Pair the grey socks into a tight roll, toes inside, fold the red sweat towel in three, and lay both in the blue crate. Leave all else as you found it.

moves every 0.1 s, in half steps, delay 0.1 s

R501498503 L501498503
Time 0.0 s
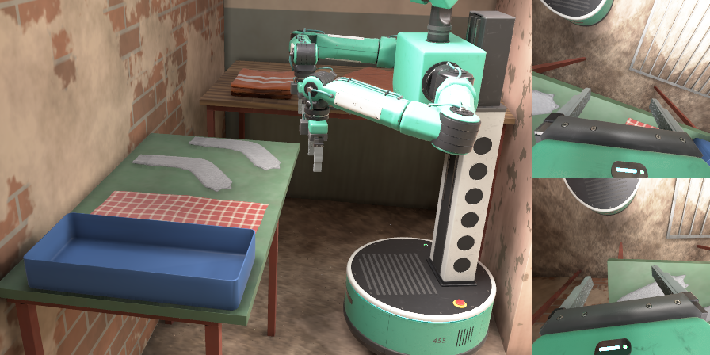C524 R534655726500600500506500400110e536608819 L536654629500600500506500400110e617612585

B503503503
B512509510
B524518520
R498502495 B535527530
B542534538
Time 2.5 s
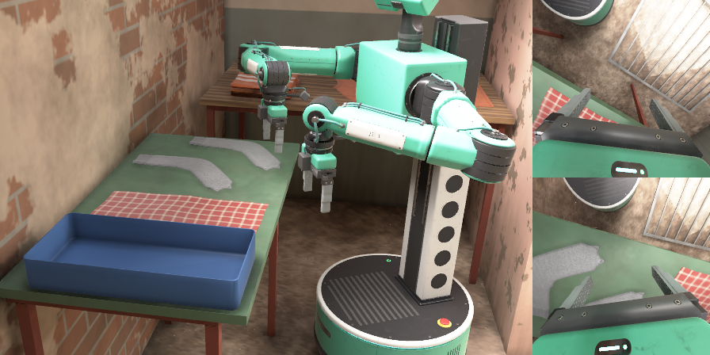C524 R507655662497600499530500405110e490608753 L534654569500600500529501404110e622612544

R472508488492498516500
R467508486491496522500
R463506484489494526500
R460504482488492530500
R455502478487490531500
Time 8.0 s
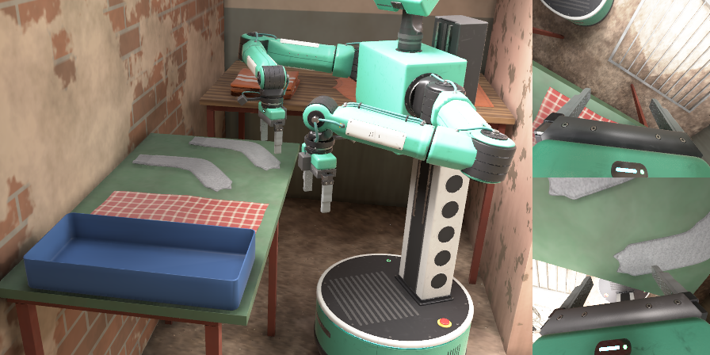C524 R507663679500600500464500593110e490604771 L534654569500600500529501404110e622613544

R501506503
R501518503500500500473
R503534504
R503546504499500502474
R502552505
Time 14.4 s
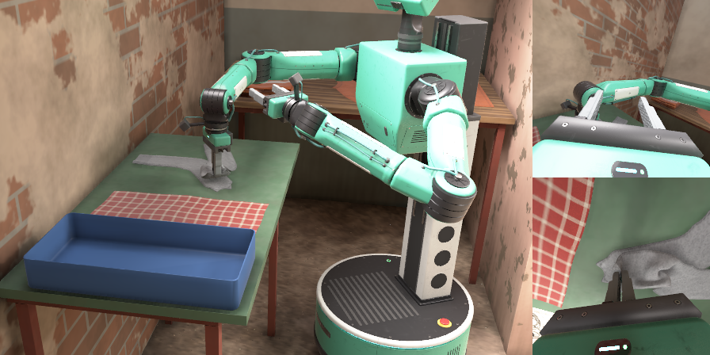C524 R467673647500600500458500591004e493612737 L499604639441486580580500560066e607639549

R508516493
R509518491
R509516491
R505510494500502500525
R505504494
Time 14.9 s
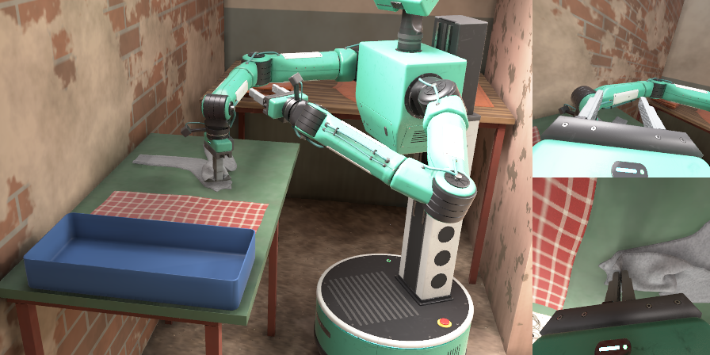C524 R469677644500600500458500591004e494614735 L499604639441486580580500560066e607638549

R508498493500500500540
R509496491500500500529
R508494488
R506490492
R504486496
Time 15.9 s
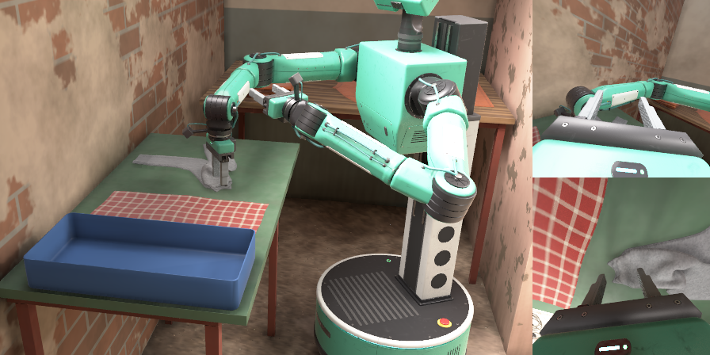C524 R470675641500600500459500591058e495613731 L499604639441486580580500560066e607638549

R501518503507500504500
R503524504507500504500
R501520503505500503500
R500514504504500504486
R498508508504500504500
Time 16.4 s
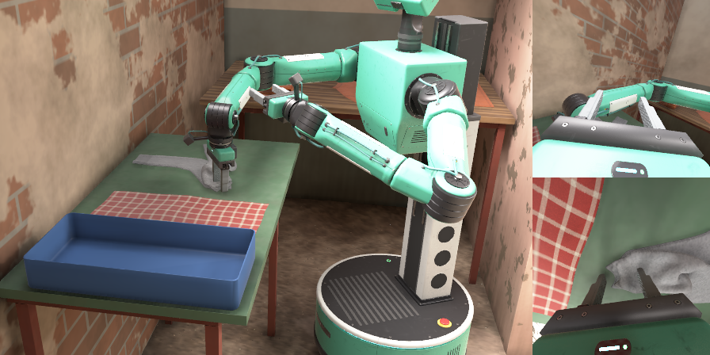C524 R470680641498600506459494591058e496615728 L499604639441486580580500560066e607638549

R497502514504500502471
R494502517504500502500
R493502519504500502490
R493502519505500503490
R493502519504500502491
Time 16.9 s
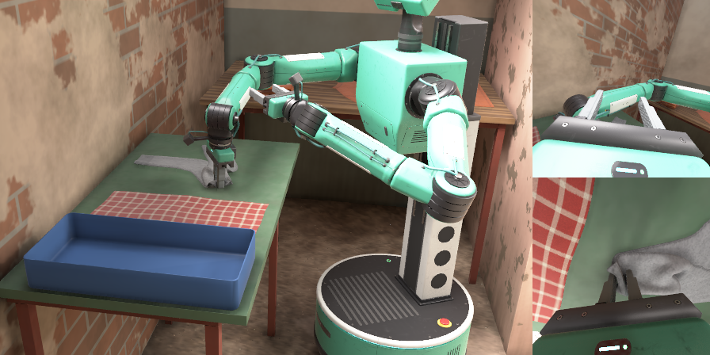C524 R469681644495599509459489591019e496614728 L499604639441486580580500560066e607638549

R493500519504500502491
R493502519504500502495
R497500514504500502495
R500494509500498500500
R500482504499496497500
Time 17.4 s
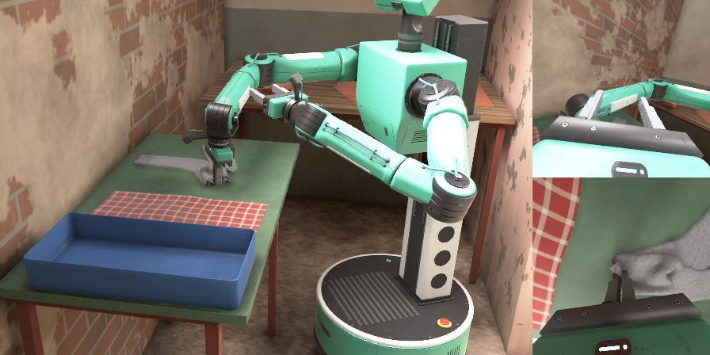C524 R467681647494599513459486590005e495614730 L499604639441486580580500560066e607639549

R500466504496494496500
R501442507491488496490
R499422511489484495500
R498410513487482494500
R497406514488478492500
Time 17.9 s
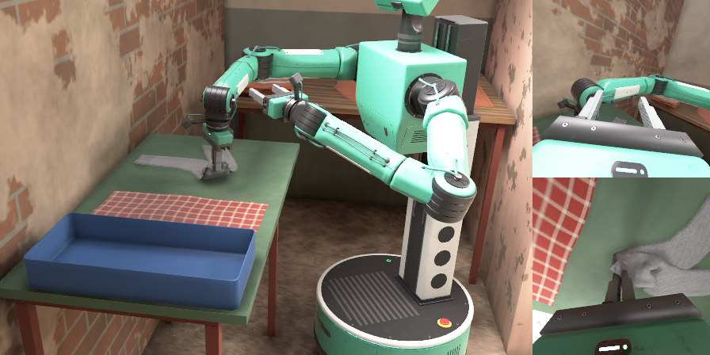C524 R467668649496600506450493587005e494609735 L499604640441486580580500560066e607638549

R496406527492470494500
R493404541496460496500 L501498503
R492402556496450498500 L495496511
R489402566498444499500 L487494522e471508508
R488400570501440498500 L475492537e451508514
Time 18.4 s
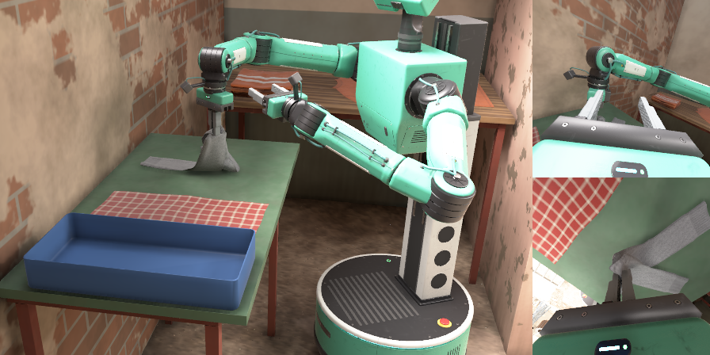C524 R465643658499600500424500565004e492598746 L498604640441486580580500560066e606638549

R489400568503440499500 L465490548e440496513
R490402564502440501500 L459488556e434484512
R491404563502440501500e511444537 L460488558e429476516
R497410555506436501500e522422527 L459488560e430472519
R502416546508434502500e528418516 L457488559e429470521
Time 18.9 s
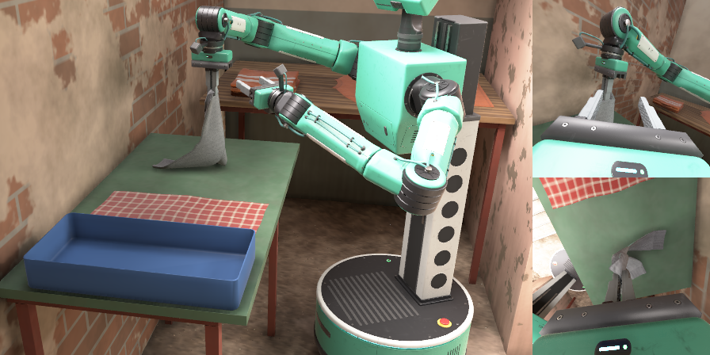C524 R462618675499600501401499517004e493586758 L488602653441486580580500560066e592636552

R506422537510434503500e532422507 L458488557e433468523
R505424534512434504500e537424503 L458488557e434468525
R506424532512434504500e538428501 L459488556e437468529
R507428530512436504500e533440501 L463490553e441470529
R505444525510450503500e528454498 L471490541
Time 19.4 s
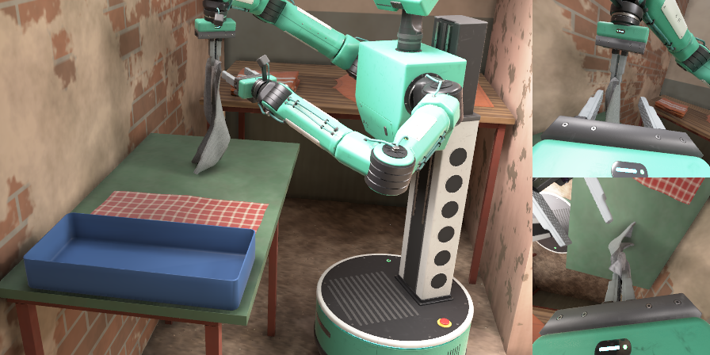C524 R463598683495599509409499459004e502565762 L477599668441486580580500559066e575627559

R505460518505466503500e523466498 L481494529
R503480508504482502500e513482497 L494496513
Re503496495 L500498504
L502498501
hold
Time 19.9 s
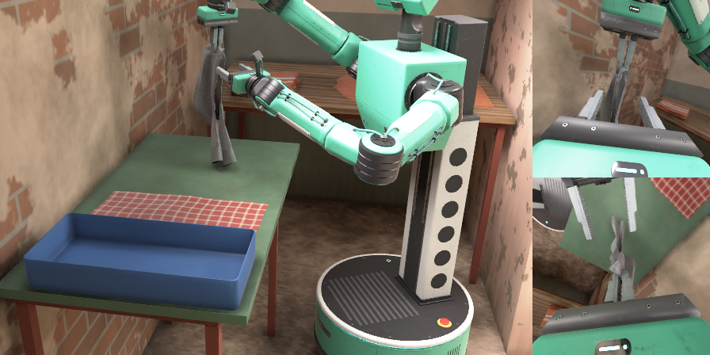C524 R463591686491599512420500440004e507556763 L474598673441486580580500560066e568623562

hold
hold
L497496510
L489496517
R501498503 L478494531
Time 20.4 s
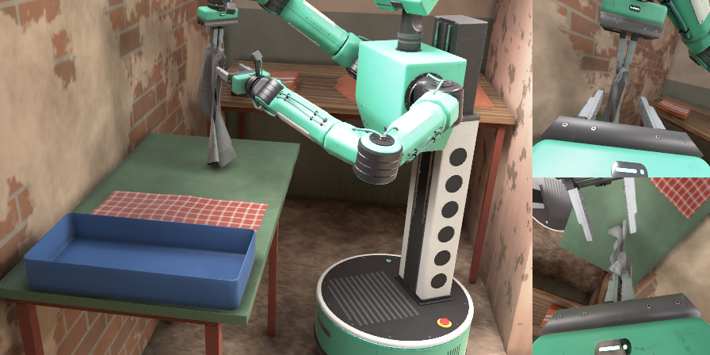C524 R463592686491599512420500440004e507557763 L473598674441486580580500560066e568622563

L470490543
L468490551
L469490549
L475492537
L484494523500500500478
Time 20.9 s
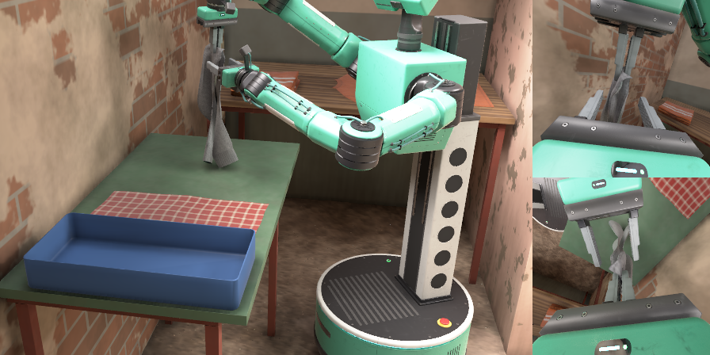C524 R463592686491599512420500440004e507557762 L465596685441486580580500559066e558617570

L494496513
L498496508500500500464
L499496506
L496496507500500500477
L496496507
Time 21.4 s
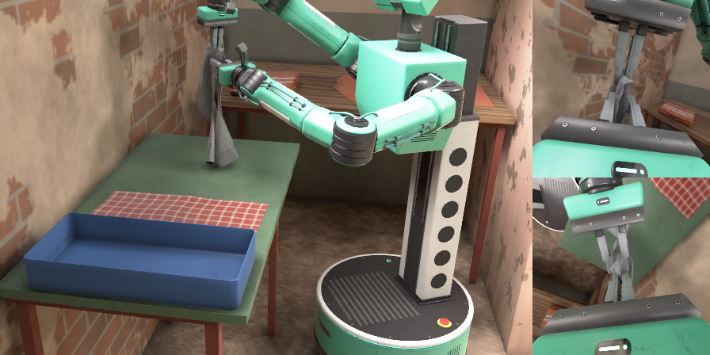C524 R463592686491599512420500440004e507557762 L463596687441486580580500559022e555616573

L498498508
L501498507
L501498507
hold
hold
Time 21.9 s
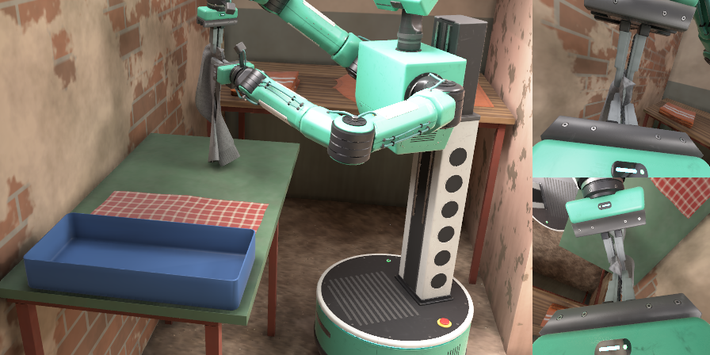C524 R463592686491599512420500440004e507557763 L462596689441486580580500560004e554616574

hold
R504500500498500499520
R504502500498500499540
R503498499498500499540
R502490501499500502528
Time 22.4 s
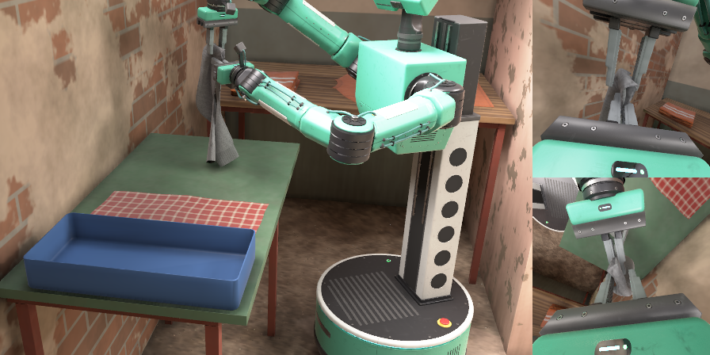C524 R463592686492599511420500440039e507557763 L462596689441486580580500559004e554616575

R501484503
R502480505500500500522 L504496502498498504500
R498472508e512486488 L502496501487496518500
R496462509500500500523e521474486 L502498501471494535500
R496454512e520476487 L504498502454490557500
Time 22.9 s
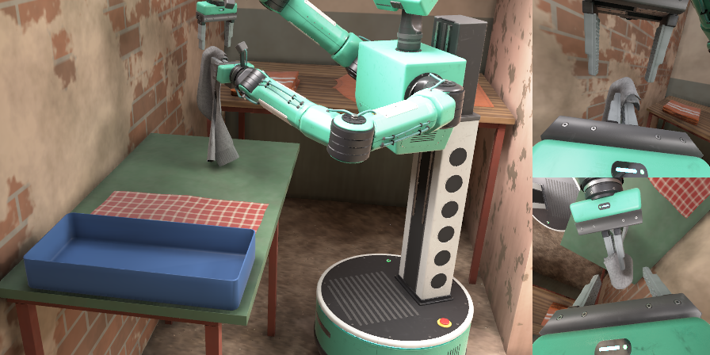C524 R462587687492599511420500441089e509555762 L462596689441486579579511561004e554615575

R497456514498500499511e510486489 L504496502442488576500
R498466517496500498500 L504498502435486586500
R501478521493500496500 L501500503433484585500
R508490524490500493500 L501498503433484585500
R513496529487498489500 L504496504433486585500
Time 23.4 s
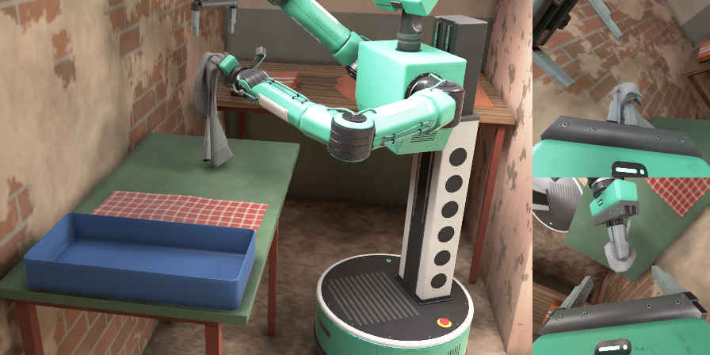C524 R462579691494599508420500441110e512551763 L462596688441486579537583542004e554614574

R513500529487498489500 L504500504433486585500
R511502528487500489500 L504498504434486583500
R513500529487500489500 L506498505433486585500
R513500529487500489500 L507498504435486586500
R513500529487500489500 L505496503435486586500
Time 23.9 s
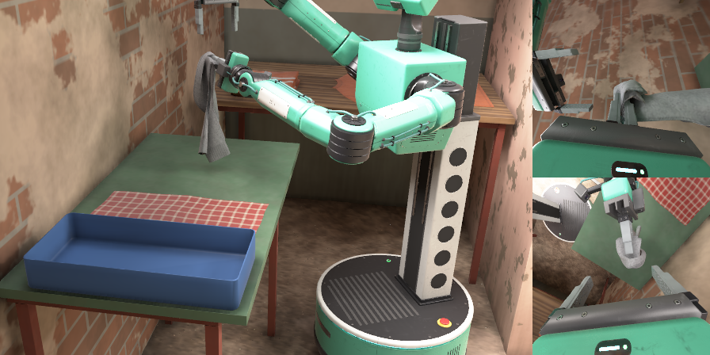C524 R465579698503600496420500440110e510554774 L462596689441487580461591487004e553615575

R513500529485500490500 L504498502433484585500
R513500529485500490500 L504500502433484585500
R513500529487500489500 L504500502433486585500
R512500526487500489500 L504498502435486586500
R512500526487500489500 L502496501435486586500
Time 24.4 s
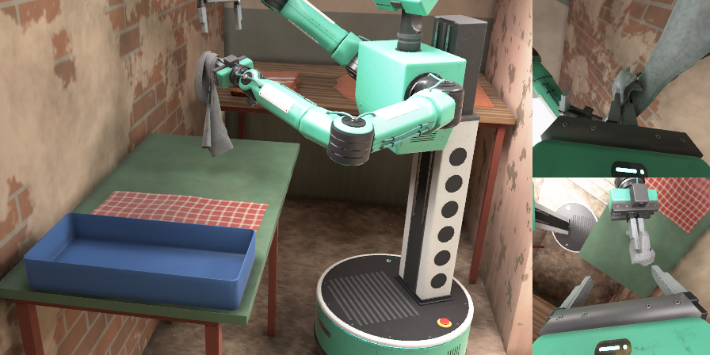C524 R467579705512598484420500440110e510558786 L462595689441486580419518444004e553616575

R513500529487500489500 L502498501433486585500
R512498526487498489500 L503496499433484585500
R510498521490498493500 L504498500433484585500
R507498512494500495500 L504500500435486586500
R506498505 L503498499435486586500
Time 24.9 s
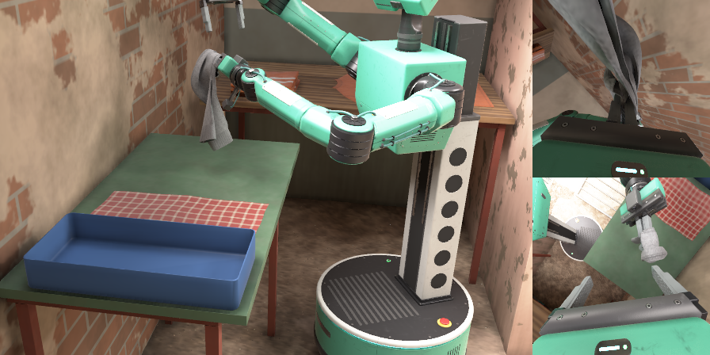C524 R470580711519594474420500440110e509563795 L462595689441486580450429451004e554616575

L503498499435484586500
L503498499434484583500
L503498499439486579500
L503498499461492552500
L502498501
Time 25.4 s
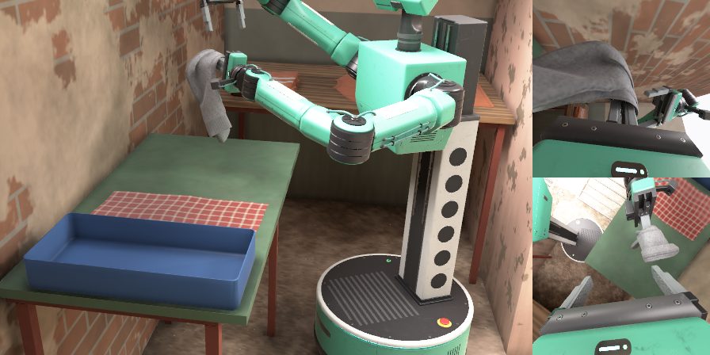C524 R470580712520594473420500440110e509564797 L462596689441486580521402499004e554616575

L502498501496500503500
hold
hold
hold
hold
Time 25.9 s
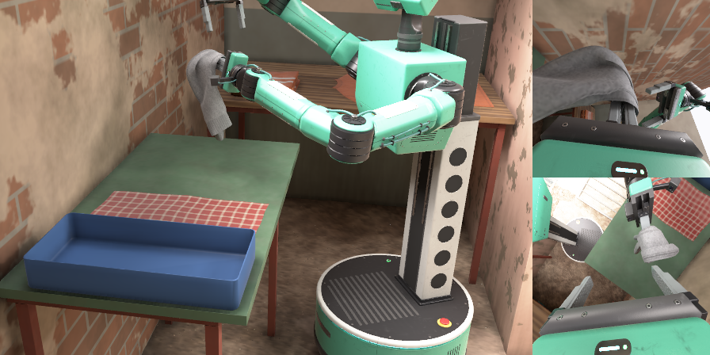C524 R470580712520594473420500440110e509564797 L462596689441487580524403502004e553615575

L504496497
R504498497
L504498497
hold
hold
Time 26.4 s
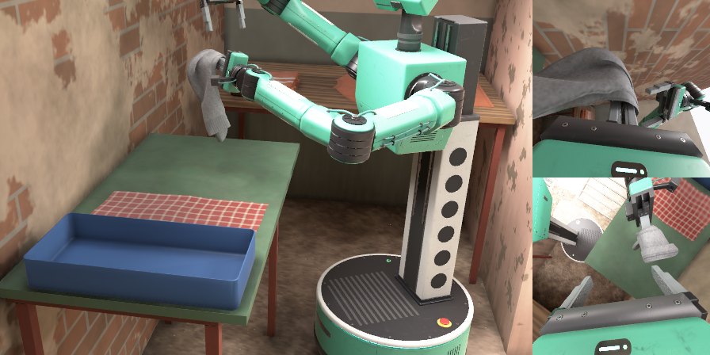C524 R470580711520594473420500440110e509563796 L462596689441487580524403502004e554615574

hold
L504498500473494536500
L504498500446488569500
L504498502431486584500
L504498502428488583500
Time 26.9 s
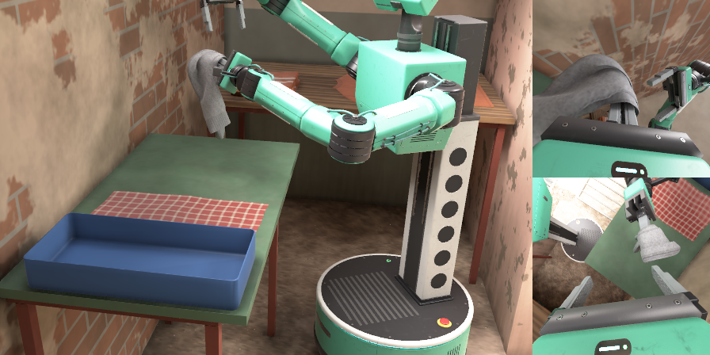C524 R470580711520594473420500440110e509563796 L462596689441487580552419525004e554615574

L504500502426488582500
L504500502424490581500
L507500504424492581500
L507500504425494579500
L507502504427496580500
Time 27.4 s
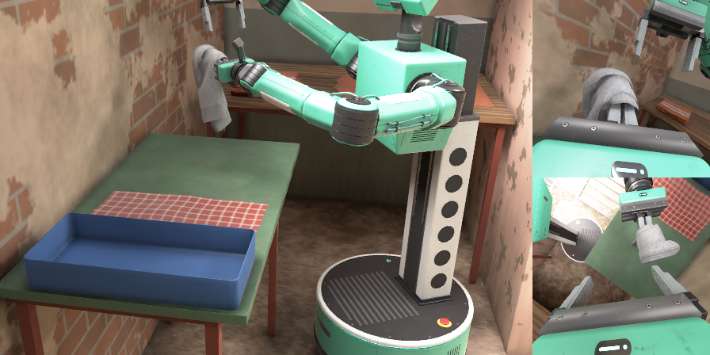C524 R470580711520594473420500440110e509563796 L463596689440495580580503560004e555604574

L506500505427500580500
L508500506425500579500
L508500506425502579500
L512500508425504579500
L512502508428506578500
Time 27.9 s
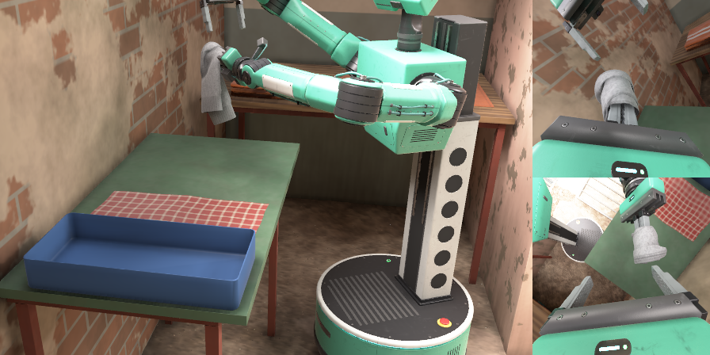C524 R470580711520594473420500440110e509563796 L464597691441504580544585529004e556593575

L513500511427508580500
L513502511427510580500e496502503
L514502512427510580500e495508502
L516502512427512580500e496498504
L518502513427516580500e499476511
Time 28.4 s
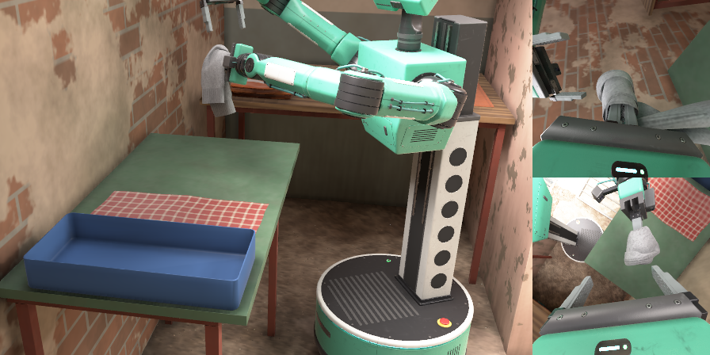C524 R470580711520594473420500440110e509563796 L466597692441512580481594473004e557589576

L518502513426518577500e505452516
L517500515433516572500e504458515
L517502515438516565500e509432527
L516504512441518565500e521396544
L519502512434520570500e520408541
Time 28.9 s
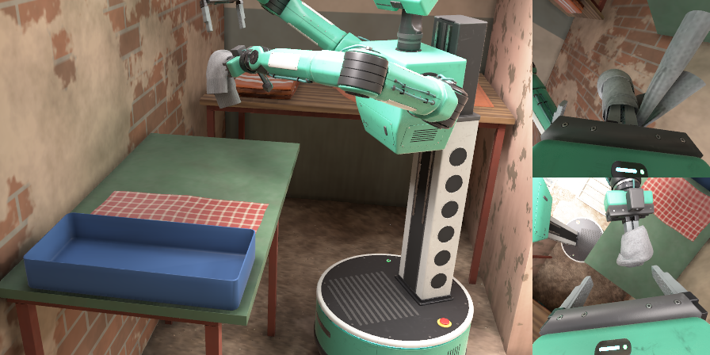C524 R470580711520594473420500440110e509563796 L469598695442520579428533439004e558577580

R504498502 L522504515430524574500e512446530
L522506515426526577500e507460526
L522506515426530577500e510458529
L522504515429530576500
L523502516429534576500
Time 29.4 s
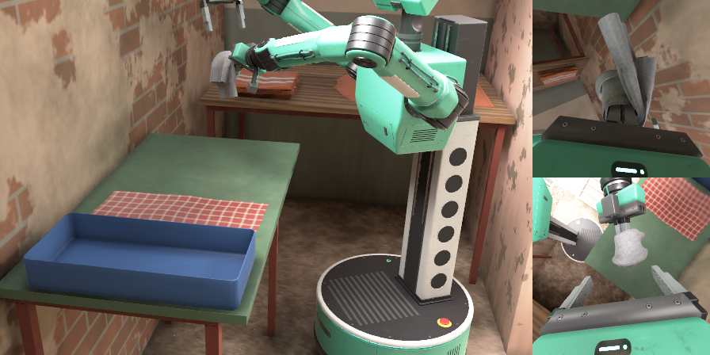C524 R470580711520594473420500440110e509564796 L474599699443528577427439469004e563561587

L523502516429534576500
L519502512436532571500
L511502505452526557500
L504500500471518537500
L504498497487508518500
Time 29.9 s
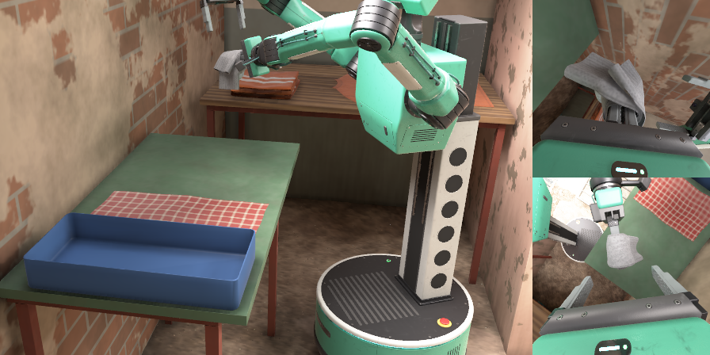C524 R470580712520594473420500440110e509564796 L478600702444534575474406522004e565553593

hold
hold
hold
hold
hold
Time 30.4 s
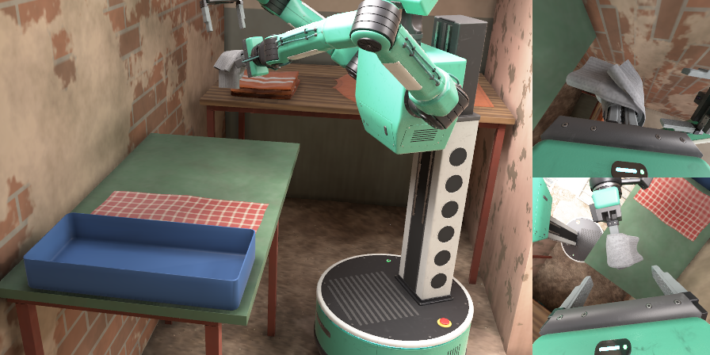C524 R470580711520594473420500440110e509564796 L478600702443534575482406529004e565553593

R504508496
R507522490
R508542484
R509558478
R511568474
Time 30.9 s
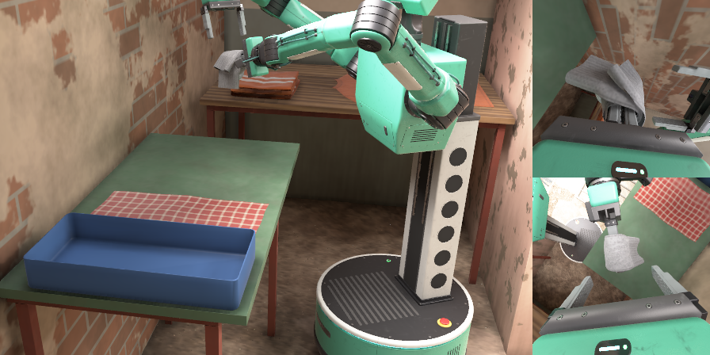C524 R471586709520594473420500440110e508565797 L478600702444534575482406528004e565553593

R512568475
R513566478e490520502
R514558480
R512544486
R509530491500500500472
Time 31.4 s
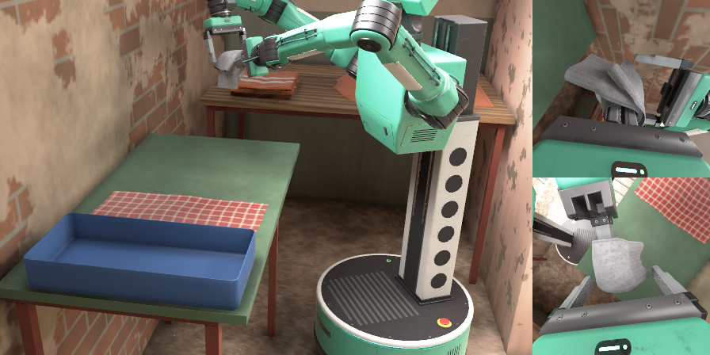C524 R474603703520594473420500440110e506571798 L478600702444534575482406528004e565553593

R507516495
R509508500500500500460
R508504502500500500490
R508502502500500500490
R508504502500500500490
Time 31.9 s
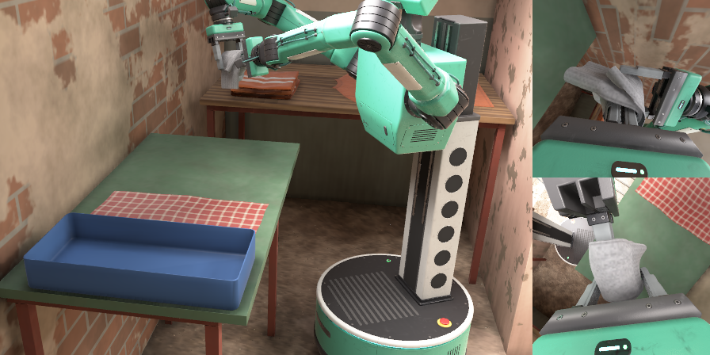C524 R475607703520594473420500440070e505573799 L478600702443534575482406528004e565553593

R508504502500500500490 L503498499500500500510
R509504500500500500490 L503498499500500500508
R507504499500500500490 L504496497
R504504500500500500490
R504502500500500500490 L504496500
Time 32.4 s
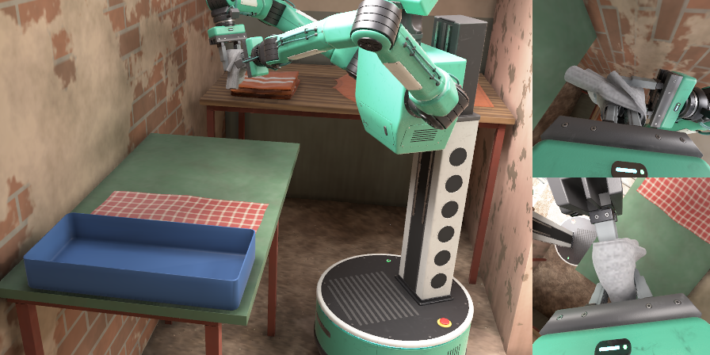C524 R476608703521594473420500440038e505574800 L478600702443534575481406528011e566553593

R503500499500500500490
R504500497500500500490
R504500497502500501490
R506500496502500501490
R506498496501500498490
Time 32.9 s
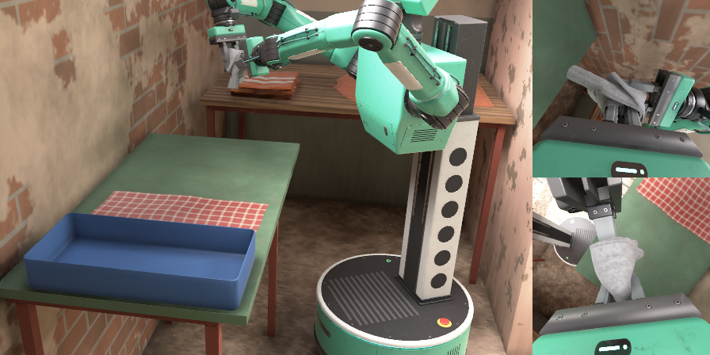C524 R476609703519594473420499440023e505574801 L478600701444534575481406528011e566553592

R506498496501500498490
R506498496501498498490
R508498497501498498490
R508500497501500498491
R508500497501500498491
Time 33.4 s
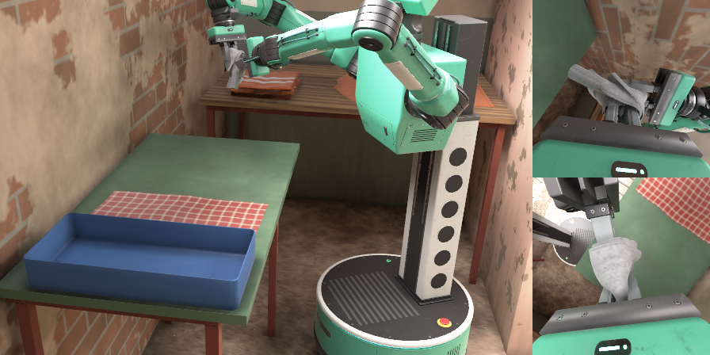C524 R476609703519594472420499440018e505574801 L479600702444534575481406528011e566552592

L497498501498500504500
L498496499
L500494496
L504492491
L510490485
L517486475500498500500
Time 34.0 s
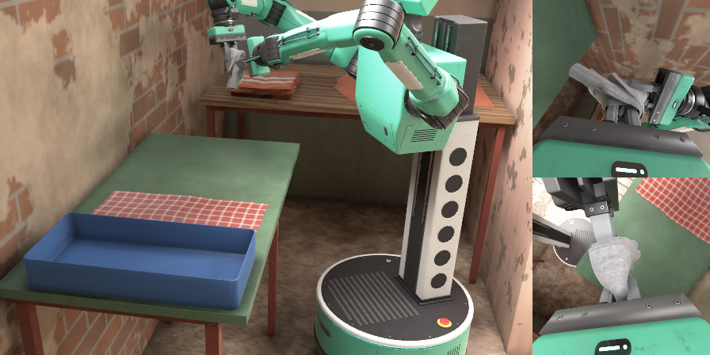C524 R476609703519594472420499441017e505574801 L479600701444534575481406528011e567552592

L523482467504496497500
R504500502 L530478457508494493500
L537476452511494487500
L538474450512492484500
L538476454512492484500
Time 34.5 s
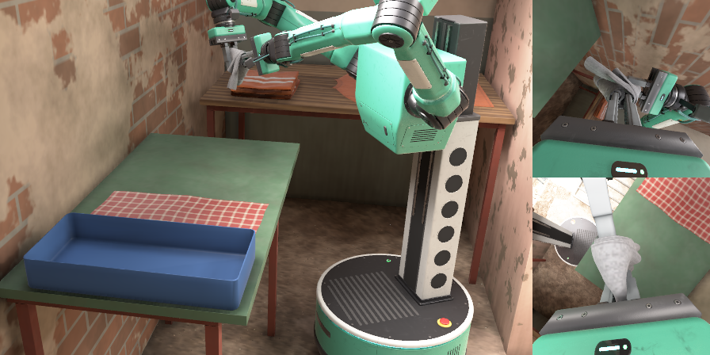C524 R476609703520594473420500440015e505574801 L486596691444534575473406522012e576549586

L535480461512494486500
L526486470507496490500
L515492483504498493500
hold
L503496499
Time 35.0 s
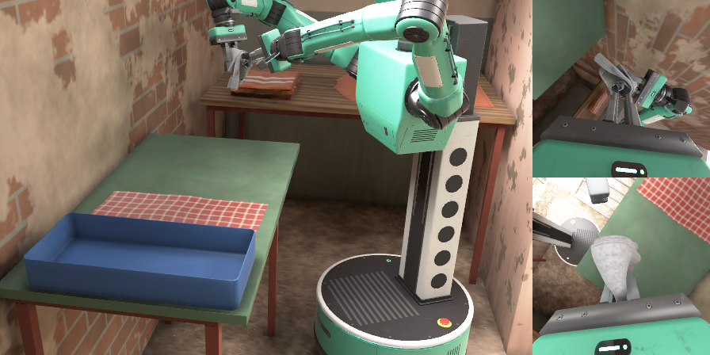C524 R476609703520594473420500440015e505574801 L492592683444534575463408514012e588545582

hold
L503498499
R502500496502502501500 L501498498503498499509
R497510487504510502500 L496498494511490492500
R489524472508520502500 L491498487523482480519
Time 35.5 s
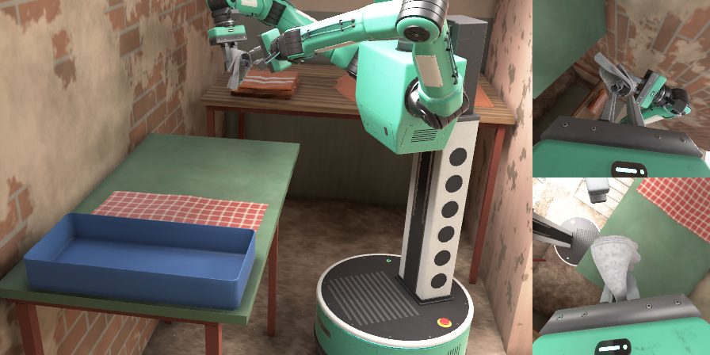C524 R476609702520594473419500441015e505574800 L492592683443534575462409512021e589545582

R479544452514532503500 L482496478539470466500
R471558437520544505500e485480426 L475496470552460454507
R468566429521550506500e486480411 L474498463560456447500
R468564430521552508500e486488406 L476500459562454446500
R471570437519548507500e486500406 L478504458563454449500
